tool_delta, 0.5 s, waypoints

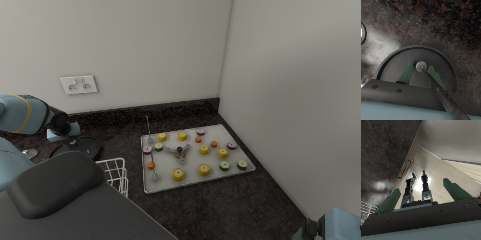R 247 344 71, 1 100 2, 82 0 -57, 110. L -509 521 571, -16 93 33, 88 -1 47, 38. Base. Head 35 34. Camera 554, 0 56 83, 100 0 0

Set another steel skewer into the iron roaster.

R500500500 L509499473500500501500 B500500500 E500500
